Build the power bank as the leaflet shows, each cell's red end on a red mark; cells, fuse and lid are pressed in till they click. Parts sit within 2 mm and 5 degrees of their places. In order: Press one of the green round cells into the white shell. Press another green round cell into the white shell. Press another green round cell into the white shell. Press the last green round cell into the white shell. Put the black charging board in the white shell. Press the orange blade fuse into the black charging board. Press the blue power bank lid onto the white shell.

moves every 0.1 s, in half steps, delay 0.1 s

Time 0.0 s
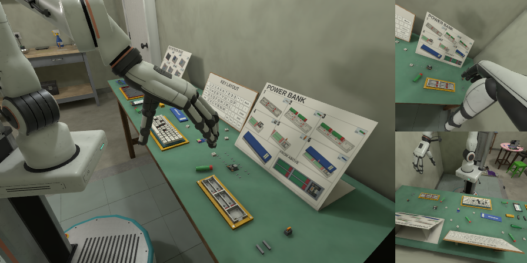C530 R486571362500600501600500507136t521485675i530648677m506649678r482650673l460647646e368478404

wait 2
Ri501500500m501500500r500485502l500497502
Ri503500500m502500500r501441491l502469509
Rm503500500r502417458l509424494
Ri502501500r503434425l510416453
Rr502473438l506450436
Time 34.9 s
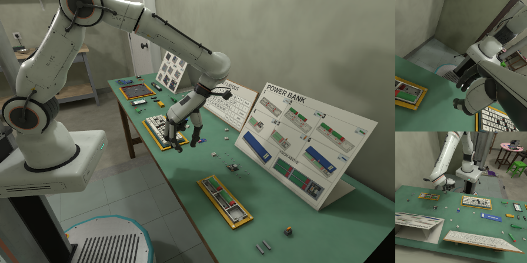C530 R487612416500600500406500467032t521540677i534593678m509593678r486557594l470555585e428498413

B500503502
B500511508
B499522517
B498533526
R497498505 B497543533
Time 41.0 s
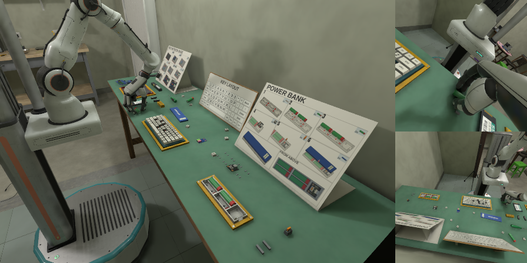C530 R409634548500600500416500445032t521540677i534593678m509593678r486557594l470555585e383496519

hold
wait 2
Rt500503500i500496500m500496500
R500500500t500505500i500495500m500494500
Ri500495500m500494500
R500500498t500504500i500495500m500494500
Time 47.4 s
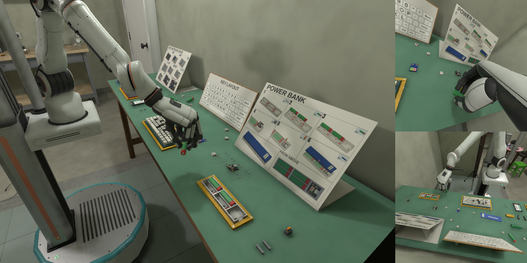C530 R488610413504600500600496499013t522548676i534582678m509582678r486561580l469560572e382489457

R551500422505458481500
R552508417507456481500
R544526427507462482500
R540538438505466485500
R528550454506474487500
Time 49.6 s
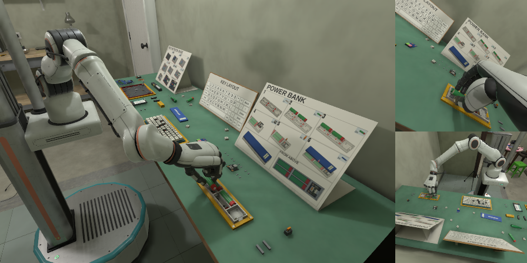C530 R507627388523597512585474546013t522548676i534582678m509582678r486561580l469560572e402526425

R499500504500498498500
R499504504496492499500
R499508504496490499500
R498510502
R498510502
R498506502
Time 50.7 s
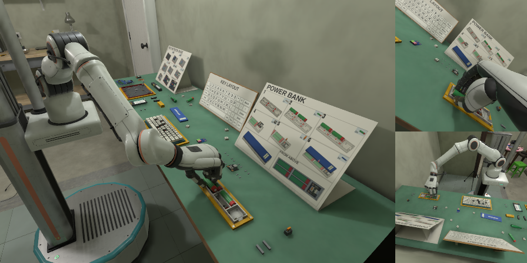C530 R507630388524596512583474550013t521548676i534582678m509582678r486561580l469560572e403528425

hold
hold
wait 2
R498498502t501509498i499496499m500495498
Rt500503500i500499500m500499500
Rt500499500i500501500m500501500
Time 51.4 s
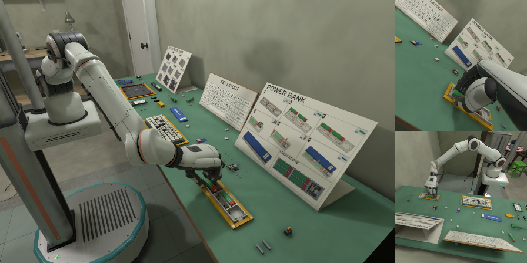C530 R507630388523597512583474550013t521547677i533582678m509582678r486561580l469560572e403528425

R498498502i500502500m500502500
Rt500499500i500503500m500502500
Rt500498500i500503500m500503500
Rt500494500i500506500m500507500r500499502l500499502
Rl501498505
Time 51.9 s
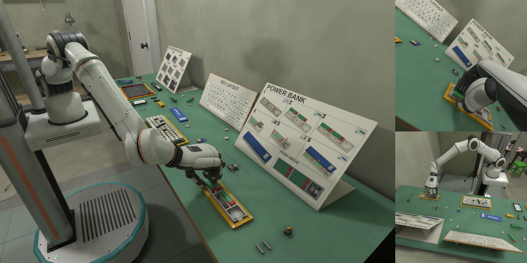C530 R507630389523597511583474550020t521545677i533586678m509586678r486561580l469560572e403528425

Rt500498500r500498508l502496506
Ri500502501r500498506l500499505
R500496502496500503500l500500505
R503488504489500516500r500500503l500500504
R505480503483500528500r500500503
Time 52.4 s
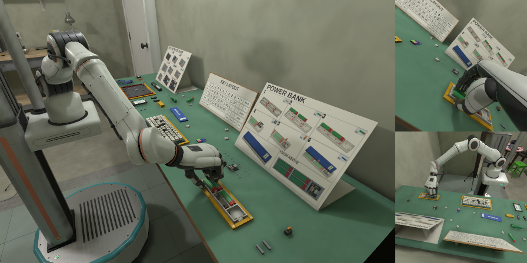C530 R506630389521597510583477551028t521541677i533591679m509591678r486558588l469557580e403527425

R499476496483502529500r500500503l501500502
R494480487488506524500r500500503l501500502
R486488480495508515500r500500503
R484498479499506506500r500499502l500499501
R489506486
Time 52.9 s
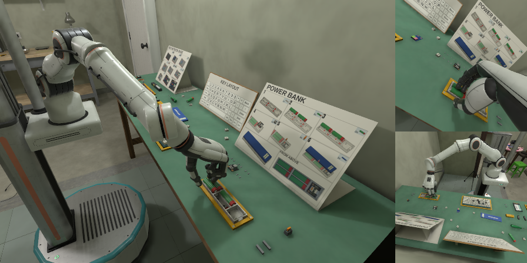C530 R504626385500600500587500548028t521541677i533591679m509591678r486558593l470556584e405526429

R495512497
R499516504
R496518503i500500499l501500500
R496520503i500499499
R494520501m500501500
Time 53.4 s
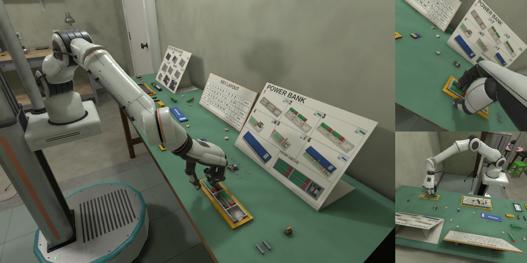C530 R504628384501600500588499548028t521541677i533592678m509590678r486557593l470555584e405527428

R494516501
R494512501
hold
Rm499502502
R494506503t500498500i501500500m499504502
R495490505i501501500m499505502
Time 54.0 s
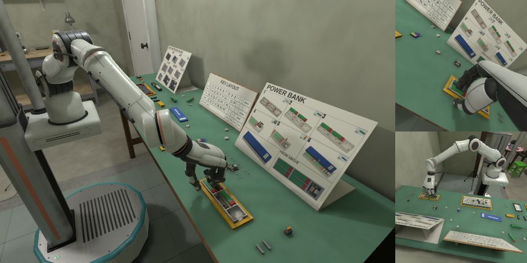C530 R504629384501600500588499548028t521541677i533592678m509590677r486557593l470555584e405527428

R494466511500502502500m500505502
R496432525500504502500
R497412539498506500500i499500500m501499500
R494420568500510500500m501498499
R489440597500514500500m500498499
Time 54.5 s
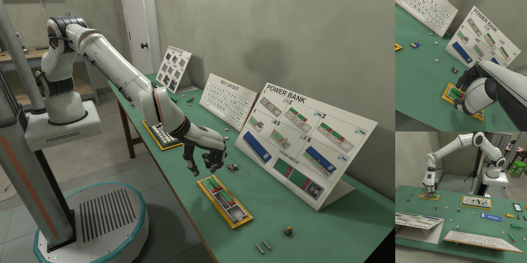C530 R503615390501600500590500544033t521540677i534593678m509595679r486557593l470555584e402518433

R486468616500516502500
R486488624500518502500
R486498624500518500500
R486498626500518500500
R486496626500518500500
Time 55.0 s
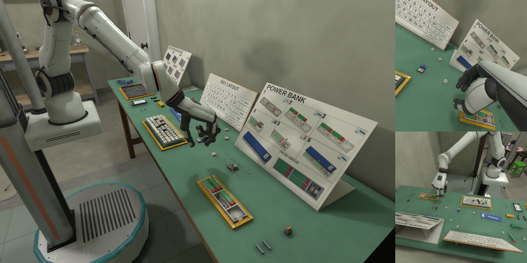C530 R500610422500600500596500529032t521539677i533593678m509593678r486557593l470555584e393497452

R488496624500518500500
R488496624502518500500
R488498622502518500500
R488498616500516500500
R489496606500514500500
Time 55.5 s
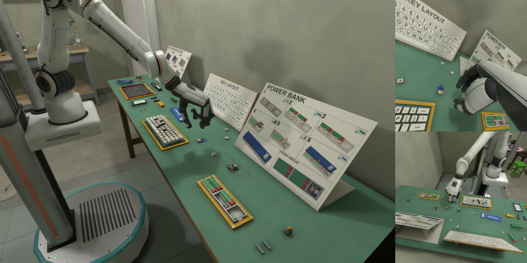C530 R496610455500600500599500511032t521539677i533593678m509593678r486557593l470555584e383487469

R490496589502512500500
R493498572502510500500
R495498562502510500500
R495498560502508500500
R495496560502508500500
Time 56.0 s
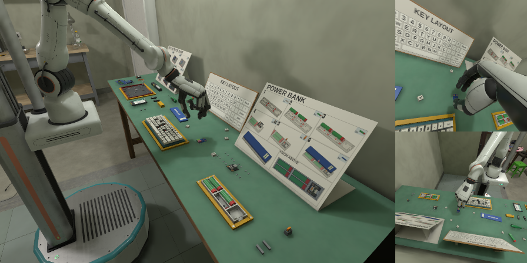C530 R494609476500600500600500500032t521539677i533593678m509593678r486557593l470555584e378484478

R492498558502508500500
R492498558502508500500
R492498558500508500500
R492500558500510500500
R492500567500512500500
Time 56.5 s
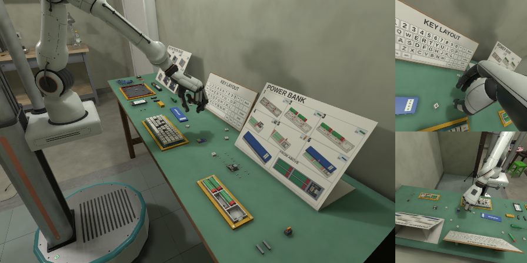C530 R492609491500600500600500492032t521539677i533593678m509593678r486557593l470555584e376483483

R492500577502512502500
R493498583502512502500
R489500596500514500500
R486498614500516500500
R486498624500518500500
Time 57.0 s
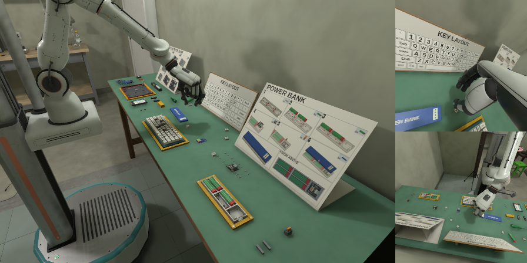C530 R490609514500600500598500480032t521539677i533593678m509593678r486557593l470555584e377484490

R488500624500518500500
R488500624502518500500
R487500620502518502500
R486500623502518502500
R487500620500518500500
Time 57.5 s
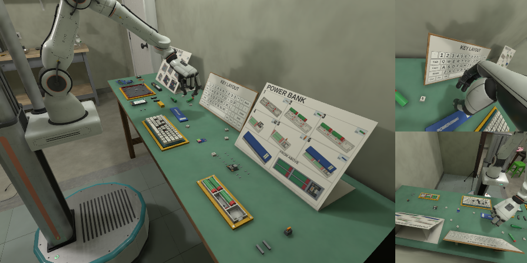C530 R487609548500600500593500462032t521539677i533593678m509593678r486557593l470555584e382489504

R486498623500518500500
R487502618502518502500
R489526606502516502500
R490552591502512500500
R493568554502506500500
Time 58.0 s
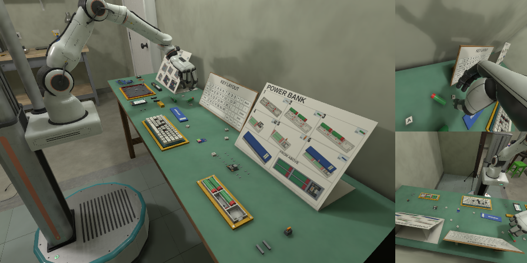C530 R483613579500600499585500447032t521539677i533593678m509593678r486557593l470555584e388501524

R497566519502502500500
R500552500
R500534498
R501514496
hold
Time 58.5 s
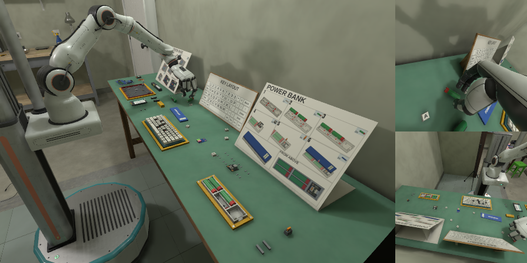C530 R483627585500600499583500445032t521539677i533593678m509593678r486557593l470555584e392511532

hold
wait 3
R499498496
R499498494
hold
hold
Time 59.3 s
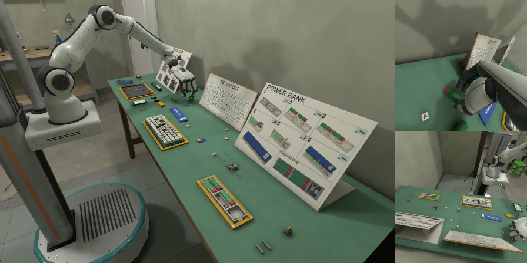C530 R483627584500600500584500445032t521539677i533593678m509593678r486557593l470555584e392510532

hold
R502500498
R504502499
R506504501500498500500
R506506501
R506508501
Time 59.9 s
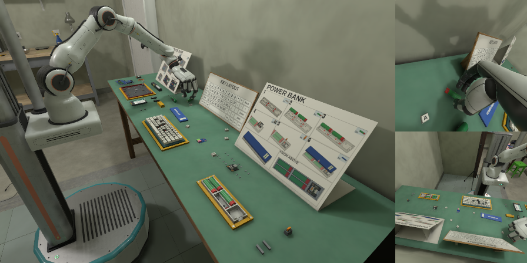C530 R484628584500600500584500446032t521539677i533593678m509593678r486557593l470555584e393511532

R504508501502498500500
R502508502
R500508502
R500508502
R502508502
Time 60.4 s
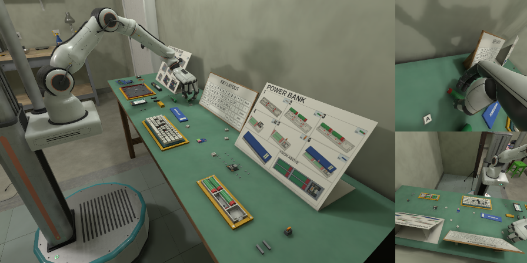C530 R485631585500600500584500446032t521539677i533593678m509593678r486557593l470555584e394513533

R502508502
R502508502
R500508500
R500510498
R500508498
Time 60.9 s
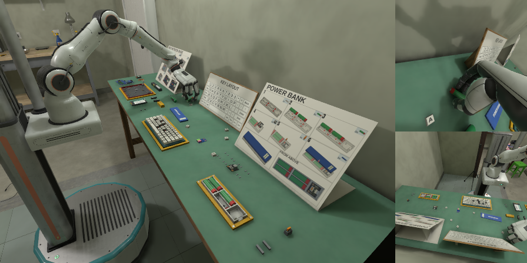C530 R486634586500600500584500446032t521539677i533593678m509593678r486557593l470555584e395515535

R500498498
Rt501500500
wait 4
Rt501502500i500499500m500499500
Rt501505500i500495500m500495500
R499500496t500505500
Rt500505500i500495500m500495500
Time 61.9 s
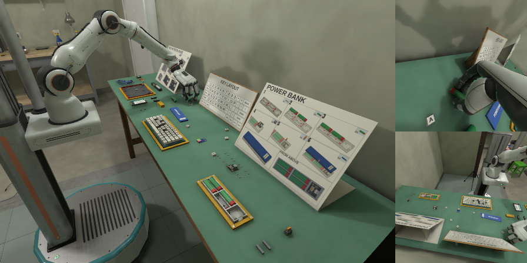C530 R486634586500600500585500447028t521541677i533591678m509591678r486557593l470555584e395515535

Rt500505500i500495500m500495500
Rt500506500i500495500m500495500
Rt500506500i500495500m500495500
Rt500507499i500495500m500495500
Rt500504499i500499500m500499500
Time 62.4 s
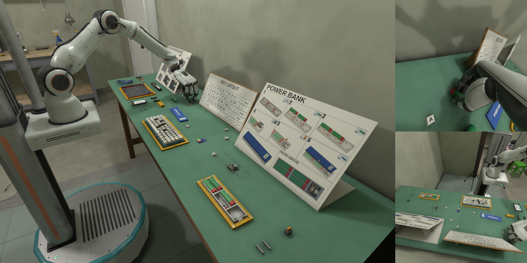C530 R486634586500600501585500447016t521546678i534583678m509583678r486557593l470555584e395515535

Rt500509497i499497498m500498498r500500499l500500499
Rt501513496i499495498m500496497r500500496l500500496
Rt501515496i499494498m500494497r500500496l501501496
Ri499493498r500500496l501501496
Rr500500496l501501496
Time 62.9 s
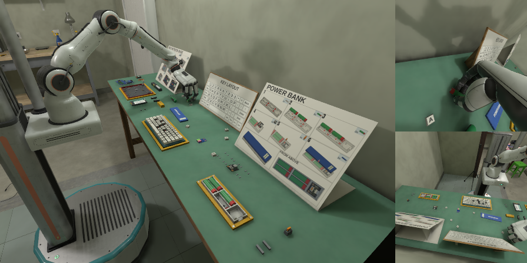C530 R486634586500600500584500447013t521548677i534583678m509583678r486557590l470556581e395515535

Rr500501496
Rr500501496l500501497
Rr499501496l500501497
hold
Rr499501497l500501497
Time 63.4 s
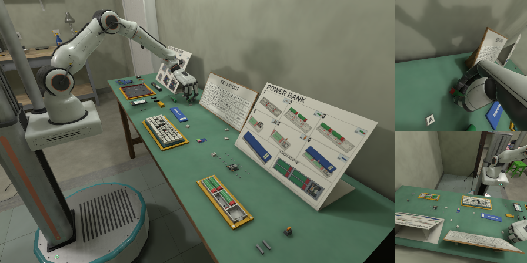C530 R486634586500600500584500446013t521548677i534582678m509583678r486557584l470558576e395515535

hold
Rr500502498l500501498
hold
hold
R499478492500504500500r499502499
R498454488500506500500
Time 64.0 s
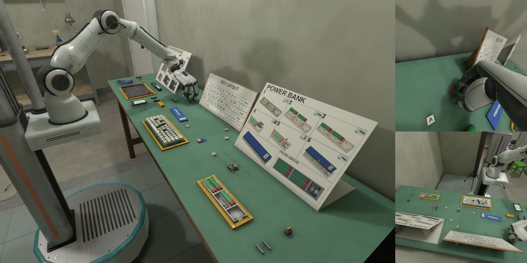C530 R486634586500600500584500446013t521548677i534582678m509583678r486559580l469559572e395515535

R499424482500508500500
R499408472498514500500
R498406443500530500500
R494422412500548500500
R494454385500560502500
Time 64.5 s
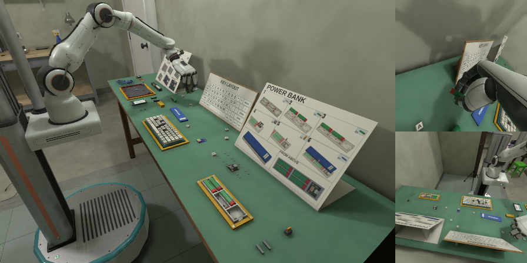C530 R485615579501600501576500435013t521549677i534582678m509583678r485561579l469559572e392507529

R494482375498568502500
R493498369498572502500
R492500365498574502500
R492500367498572502500
R492500365498574502500
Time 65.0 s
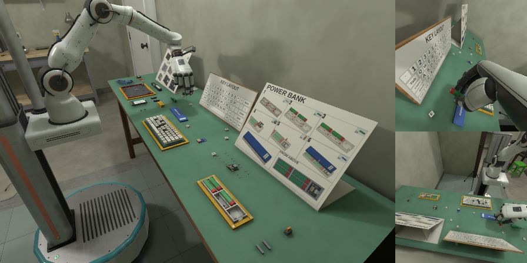C530 R484609547501600502525501403013t521549677i534582678m509583678r485561579l469559572e395503519

R492500365498572502500
R492500365496574503500
R492500363496574503500
R490502368498572502500
R491500370500572502500
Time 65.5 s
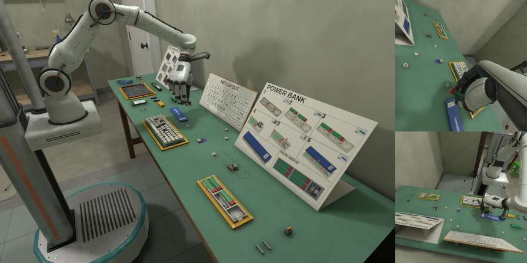C530 R482609512501600501458501409013t521549677i534582678m509583678r485561579l469559572e403504506

R492500377500566502500t502513496
R491504396498556502500
R493508418498544502500
R494510444498530500500
R496512468498518500500
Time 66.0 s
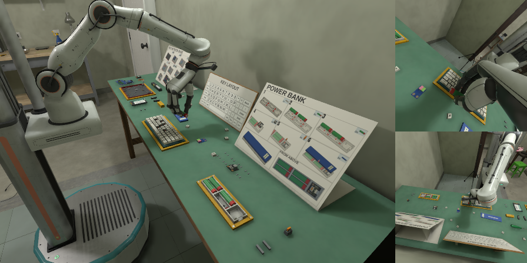C530 R480610483500600501416501446013t522549677i534583678m509583678r485561579l469559572e411507491

R498506486
hold
hold
hold
hold
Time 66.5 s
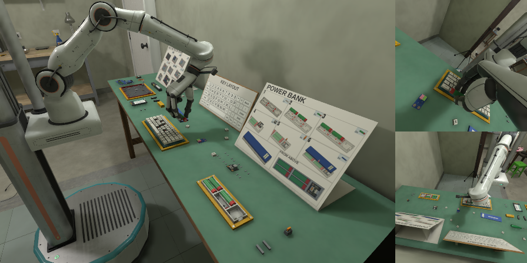C530 R480612478500600500412500452013t522549677i534583678m509583678r485561579l469559572e412508489

hold
R496500503
hold
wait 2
B500498500
B499492500
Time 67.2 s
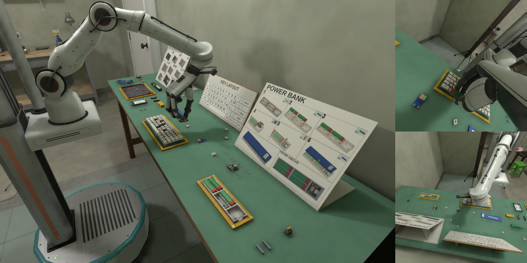C530 R480612479500600500412500452013t522549677i534583678m509583678r485561579l469559572e412508489

B497483500
B495474500
B494465500
B493458500
B492451500
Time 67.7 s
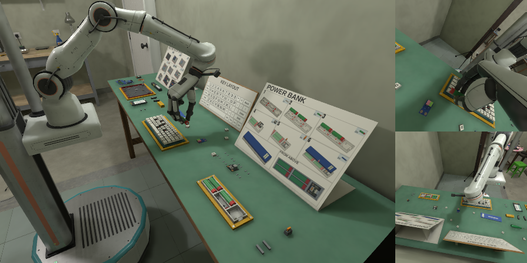C530 R483612469500600500412500452013t522549677i534583678m509583678r485561579l469559572e416508479

R498498498 B491446500
B490440500
B489435500
B488433500
B488430500
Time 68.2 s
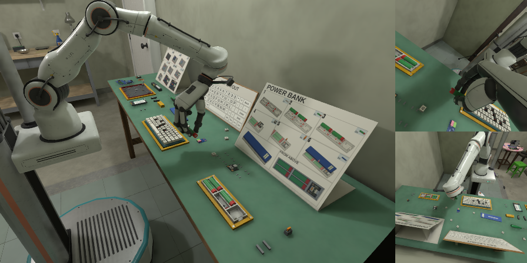C530 R493612440500600500412500452013t522549677i534583678m509583678r485561579l469559572e426508450

B488431500
B489432500
B489433500
B489437500
B489440500
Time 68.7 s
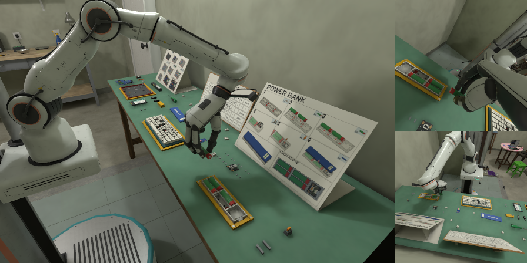C530 R505612404500600500412500452013t522549677i534583678m509583678r485561579l469559572e438508414

B491447500
B492452500
B493459500
B494467500
B496476500
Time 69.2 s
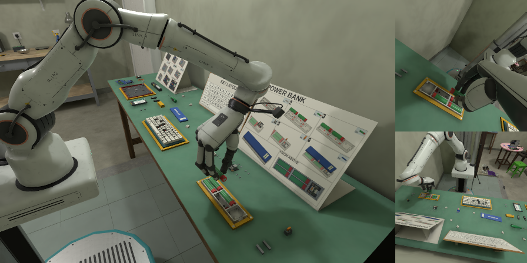C530 R515612377500600500412500452013t522549677i534583678m509583678r485561579l469559572e447508387

B498485500
B499493500
hold
hold
hold
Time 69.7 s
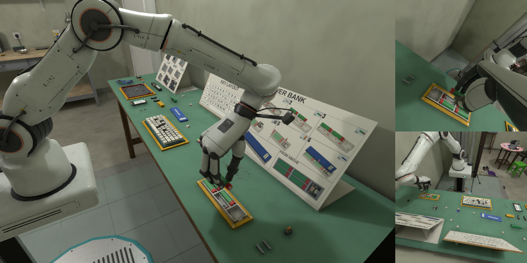C530 R517612370500600500412500452013t522549677i534583678m509583678r485561579l469559572e449508380

hold
R496514499504500489500
R495534497511500480500t503512497i498492497
R493548497515500473500
R493552497517500469500
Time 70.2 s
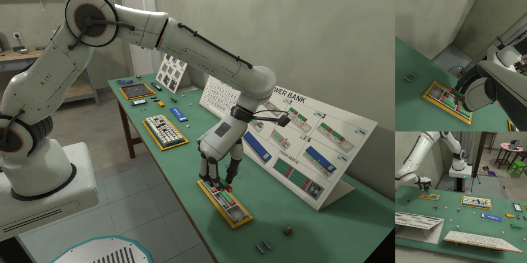C530 R517616370507600503412508452013t522549677i534582678m509583678r485561579l469559572e447505379

R494542499514500477500
R494528499508500488500
R498512498
hold
hold
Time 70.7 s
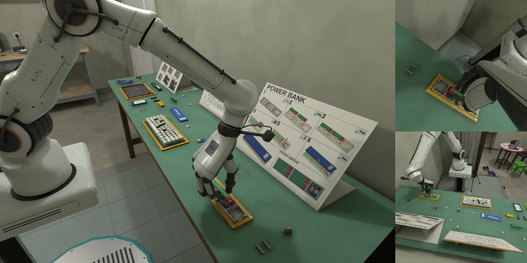C530 R517627370523597512415526454013t522548677i533582678m509582678r485561579l469559572e442500377

hold
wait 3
R496500499t501513496
R493504497
R491506496
R491506496502502500500
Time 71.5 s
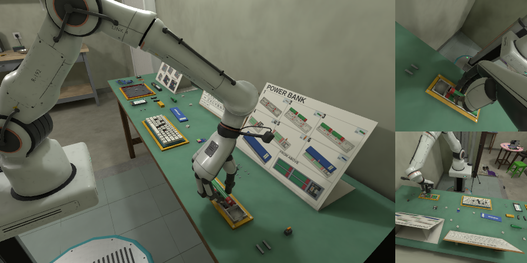C530 R516627370523597512415526454013t522548677i533582678m509582678r485561579l469559572e442500376

R489506496
R491506497
R496508499
R498508498
R498510498
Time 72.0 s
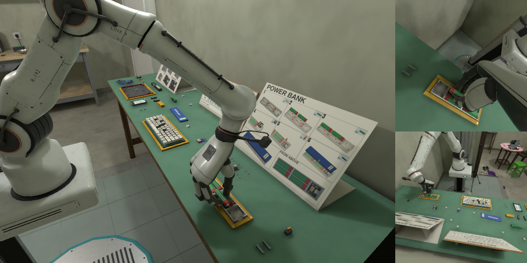C530 R515630369523597513415526455013t522548677i533582678m509582678r485561579l469559572e442500376

R498498500
hold
hold
hold
hold
hold
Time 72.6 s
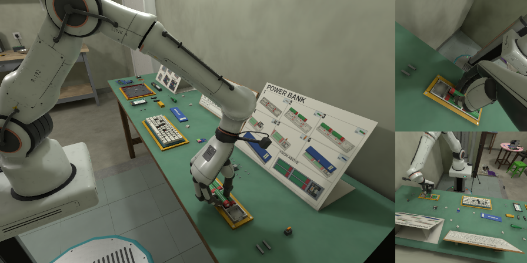C530 R515630369523597513415526455013t522548677i533582678m509582677r485561579l469559572e442500376

Ri499494498
Rt501506498i500497499m500498499
Rt500499500i500501500m500501500
hold
Rt500499500i500502500m500502500
Rt500498500i500502500m500503500
Rt500497500i500503500m500504500
Rt500495500i500506500m500508501r500499502l500499502
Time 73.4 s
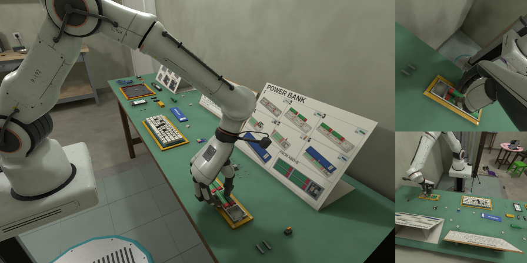C530 R515630369523597513415526455018t522545677i533585678m509584677r485561579l469559572e442500376

Rt500497500m500508501r500497509l501497508
Rm500504500r501498506l500498505
Rl501497505
R500492500496500509500i500501500m500499500r500500503l502498504
R502484502486500525500t500501499
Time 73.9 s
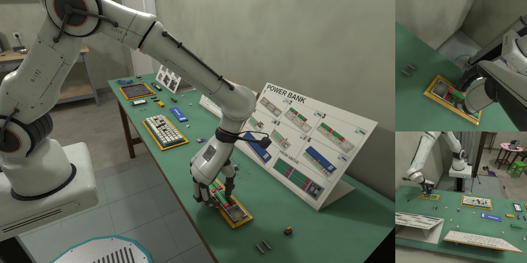C530 R515630369522597512414525455029t522541677i533590678m509592677r486558587l469555579e442500376

R513480506483500531500r500500503l501500503
R524484510483500529500r500500503
R529490513489500518500r500500503l500501502
R527498515495500507500
R520504511498500500500r500499502
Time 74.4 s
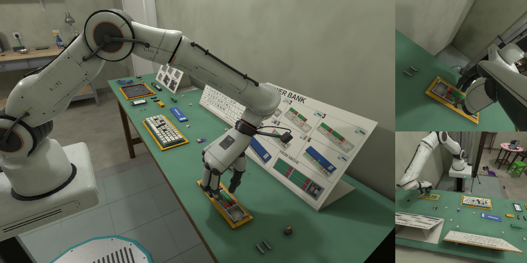C530 R519626371500600501412500453027t522542676i533591678m509591678r486558592l470555584e454514380

R509512504
R502514500
R498516500
R498516500m500501501
R498516500
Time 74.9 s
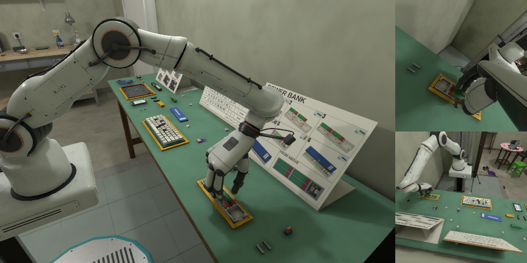C530 R521629372499600500412500453027t522542676i533591678m509590677r486557594l470555584e457518381

R500514500m500502502
hold
hold
R498496498
R500480500
